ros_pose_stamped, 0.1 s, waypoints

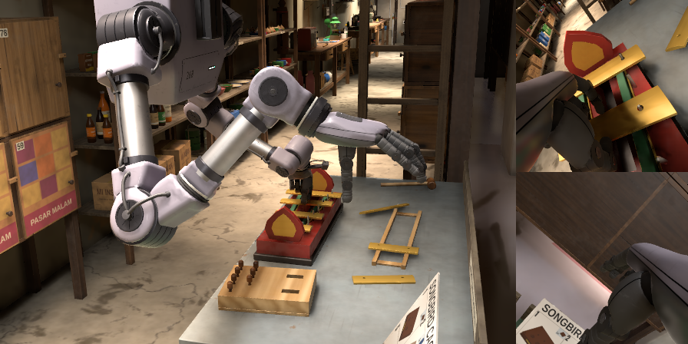R 521 -326 439, 36 1 -93, 92 14 35, 96, tips 15 -12 123, 26 105 124, 5 106 125, -16 106 122, -40 102 103. L 186 542 81, 0 -4 -100, 16 -99 4, 20, tips 15 -22 110, 23 -70 111, 5 -45 63, -12 -43 56, -28 -40 51. Base. Camera 618 -1226 728, -30 91 -29, 95 31 -3
right_pose: {position: {x: 0.5215, y: -0.3263, z: 0.4390}, orientation: {x: 0.645, y: 0.742, z: 0.122, w: 0.135}}
right_gripper: {position: 0.0960}
right_thumb: {thumb_x: 0.0150, thumb_y: -0.0121, thumb_z: 0.1231}
right_index: {index_x: 0.0259, index_y: 0.1054, index_z: 0.1244}
right_middle: {middle_x: 0.0050, middle_y: 0.1063, middle_z: 0.1253}
right_ring: {ring_x: -0.0161, ring_y: 0.1062, ring_z: 0.1217}
right_little: {little_x: -0.0397, little_y: 0.1020, little_z: 0.1032}
left_pose: {position: {x: 0.1862, y: 0.5423, z: 0.0806}, orientation: {x: 0.996, y: 0.082, z: -0.003, w: 0.021}}
left_gripper: {position: 0.0199}
left_thumb: {thumb_x: 0.0149, thumb_y: -0.0224, thumb_z: 0.1100}
left_index: {index_x: 0.0230, index_y: -0.0699, index_z: 0.1107}
left_middle: {middle_x: 0.0050, middle_y: -0.0446, middle_z: 0.0628}
left_ring: {ring_x: -0.0117, ring_y: -0.0426, ring_z: 0.0560}
left_little: {little_x: -0.0278, little_y: -0.0404, little_z: 0.0507}
base: {forward: 0.0000, left: 0.0000, turn_left: 0.000}

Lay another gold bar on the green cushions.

right_pose: {position: {x: 0.5217, y: -0.3258, z: 0.4386}, orientation: {x: 0.647, y: 0.741, z: 0.119, w: 0.132}}
left_pose: {position: {x: 0.1871, y: 0.5433, z: 0.0797}, orientation: {x: 0.996, y: 0.084, z: -0.003, w: 0.018}}
left_gripper: {position: 0.0058}
left_thumb: {thumb_x: 0.0206, thumb_y: -0.0508, thumb_z: 0.0943}
left_index: {index_x: 0.0210, index_y: -0.0437, index_z: 0.0941}
left_middle: {middle_x: 0.0050, middle_y: -0.0446, middle_z: 0.0632}
left_little: {little_x: -0.0276, little_y: -0.0395, little_z: 0.0515}
base: {forward: -0.0001, left: 0.0007, turn_left: 0.000}
